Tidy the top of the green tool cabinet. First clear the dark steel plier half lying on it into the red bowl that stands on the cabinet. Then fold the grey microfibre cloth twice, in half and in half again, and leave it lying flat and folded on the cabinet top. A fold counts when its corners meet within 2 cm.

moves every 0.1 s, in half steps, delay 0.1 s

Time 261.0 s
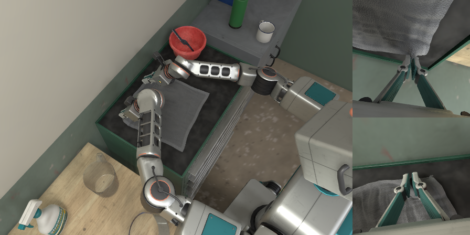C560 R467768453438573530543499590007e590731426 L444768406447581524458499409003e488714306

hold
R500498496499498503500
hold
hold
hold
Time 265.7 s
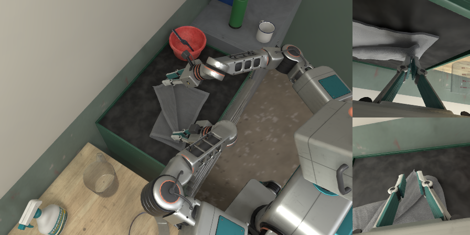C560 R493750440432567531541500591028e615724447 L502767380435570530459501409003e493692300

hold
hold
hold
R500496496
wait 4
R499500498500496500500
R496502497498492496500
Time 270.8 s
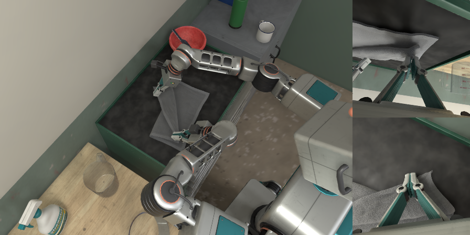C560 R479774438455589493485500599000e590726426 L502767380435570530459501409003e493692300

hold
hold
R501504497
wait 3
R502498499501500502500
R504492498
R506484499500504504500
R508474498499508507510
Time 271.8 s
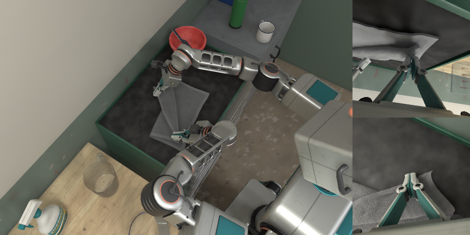C560 R479773438454589493485500599000e591726427 L502767380435570530459501409003e493692300

R508470498500516509507
R506470499502524508509
R504476498503534505500
R502484499502540504506
R500488500504544503500
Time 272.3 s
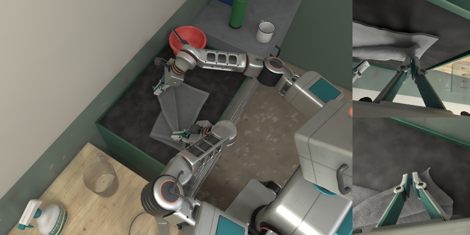C560 R480769438450586500497499600008e596725433 L502767380435570530459501409003e493692300

R498490501503546501504
R500490500504548500500
R500490500504548500503
R500492500504548500500
R500490500504546500504
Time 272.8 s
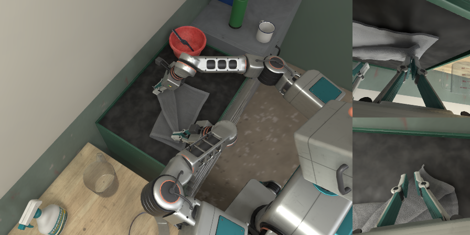C560 R480767438452586518529496596018e595722431 L502767380435570530459501409003e493692300

R500490500504546500500
R501490497504546500503
R502492499504548500500
R502490499504548500504
R500492500504548500500
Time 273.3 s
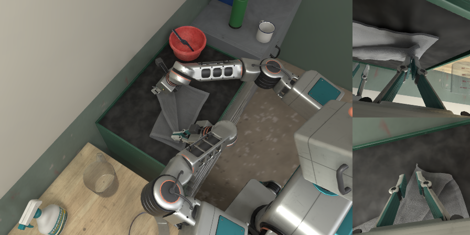C560 R480765439460585535558494581025e589718423 L502767380435570530459501409003e493692300

R500492500504546500500
R502492499506542499500
R502492499504536500500e459506429
R502494499504524498500e471514443
R503498496502514499503
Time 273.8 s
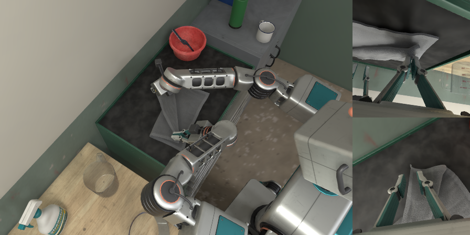C560 R480764439473584548580492559029e581716410 L502767380435570530459501409003e493692300

Re492516488
R502498499502504499500
R502498499502506499500
hold
R501498497
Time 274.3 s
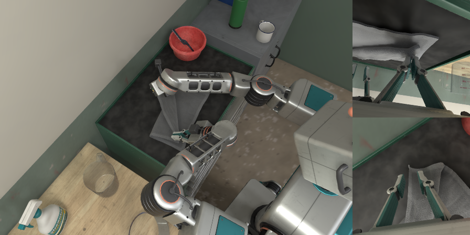C560 R480763439477584550584491553032e579719405 L502767380435570530459501409003e493692300

hold
R502498499500502500500
hold
hold
hold
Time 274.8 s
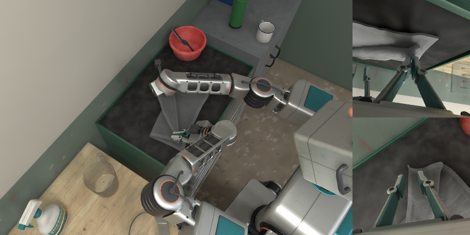C560 R480763439478584550585491552032e578719403 L502767380435570530459501409003e493692300

R499506498
R499516498
R499532498
R499542498501500502500
R500544500
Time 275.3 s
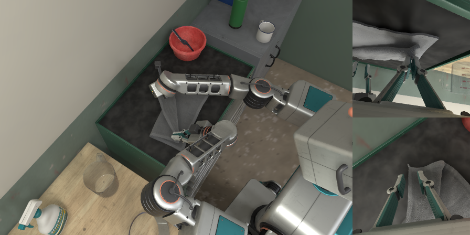C560 R480767439478584550585491551032e578720403 L502767380435570530459501409003e493692300

R500538500e504514514
R499528498
R501516497
R504508498
R505504502500500500492
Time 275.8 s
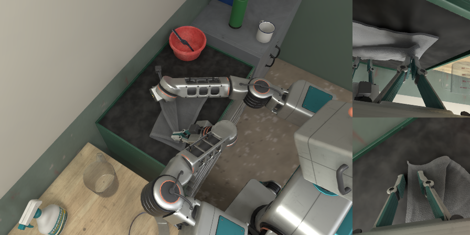C560 R480773439478583551585492551032e579723405 L502767380435570530459501409003e493692300

R509502505e507492514
R510504506499500498484e509490514
R511504508e509488514
R510502506500500500492
R511502508
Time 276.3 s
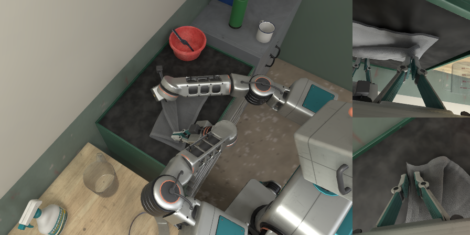C560 R481773440478583551585492552013e580722408 L502767380435570530459501409003e493692300

R511502508
hold
hold
hold
hold
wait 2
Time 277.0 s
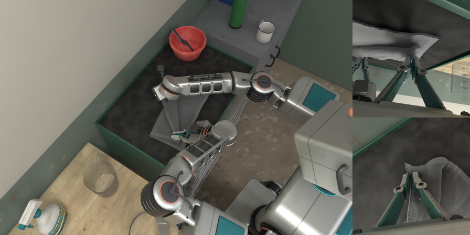C560 R482773440477583550585492552009e581721411 L502767380435570530459501409004e493692300

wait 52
R504500505
hold
R504498505
hold
hold
R504496505
R506492504
R511484504498504501500
R517476503495508504500
R529464500491516509500
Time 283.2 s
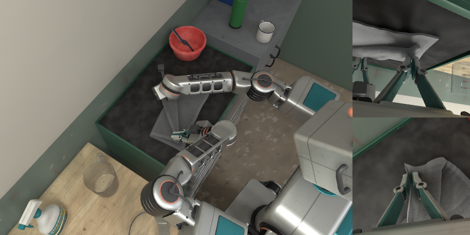C560 R482772441477584550586493551009e582720411 L502767380435570530459501409003e493692300

R540456496488522512500
R552448493484528518500
R557444489482530522492
R558452486481532525500
R558458486480532527500
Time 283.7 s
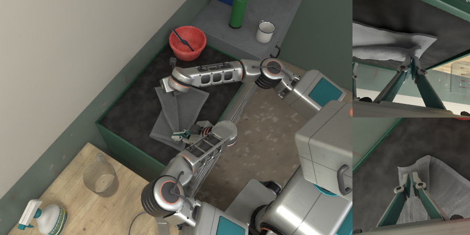C560 R491764439475585546593507537000e589715422 L502766379435570529459500409003e493691300

R557462484482532528500e565480567
R543474488488522521500
hold
R507496497497506504500
R502498499 L500502496
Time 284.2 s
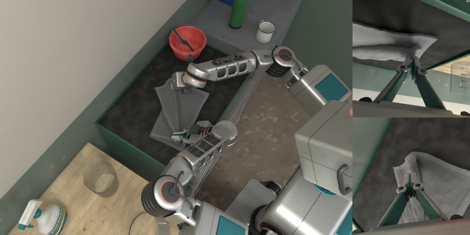C560 R499758437469585542595524520000e600711434 L502767379435570529459500409003e493692300

hold
hold
L501502497
L500500500500500500500
hold
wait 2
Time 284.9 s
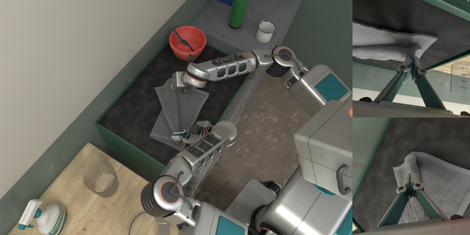C560 R499758437470585542595524519000e600711434 L502767379435570530459501409003e493692300

hold
R498500501500496500500
R495500503499492498510
R489502505498484496500
R481502507498474492521
R476504509498466490500
R470504512498458487512
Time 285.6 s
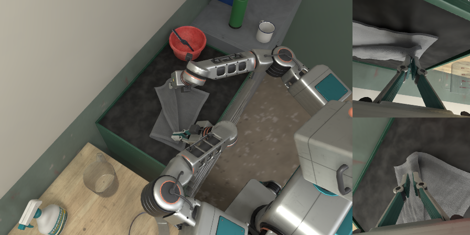C560 R498758438468586540594523526019e600712434 L502766380435570530459501409003e493692300

R468504513498456487500
R467504514498454487511
R467504514500452487500
R467506514503452488511
R467508514503452488500
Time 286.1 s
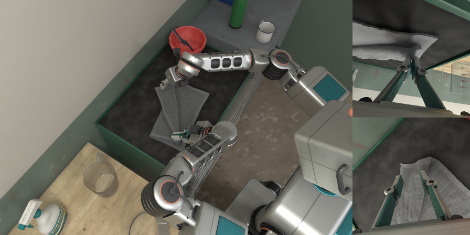C560 R492759441466590528583514553042e597713431 L502766380435570530459501409003e493691300

R468510513503452488511
R467514514506454488500
R467518514506454488508
R470522512508458489500
R474522510507462492500
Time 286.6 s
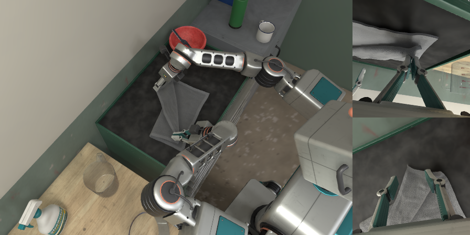C560 R485762444467592519562506578070e589714422 L502766380435570530459501409003e493691300

R480518509506470495500
R487512506505480496500
R493506503503488496500
R496502500502494499503
hold
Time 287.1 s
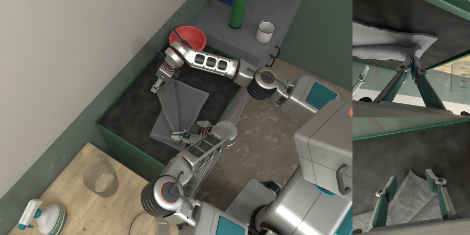C560 R481765446468593516546501589070e581717410 L502766380435570530459501409003e493691300

hold
R501500502
hold
hold
hold
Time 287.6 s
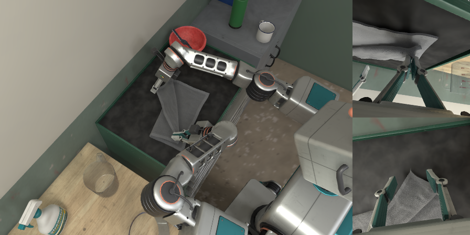C560 R481765446468593516545500589073e581717409 L502766379435570530459501409003e493691300

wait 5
R500500500
hold
hold
hold
R501504497
R503512496501500502505 L500502500
R505526496 L498502505
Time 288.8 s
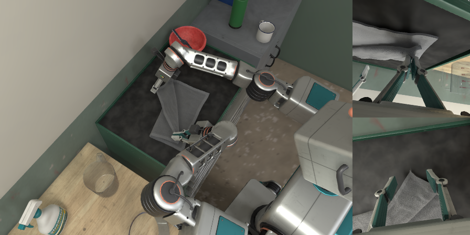C560 R481765446468593516545500589073e581717409 L502766380435570530459501409003e493691300

R505534496 L496502511
R504538494501500502500 L495502513
R502534495 L495500513
R501526497 L497500512
R500518500 L498500510
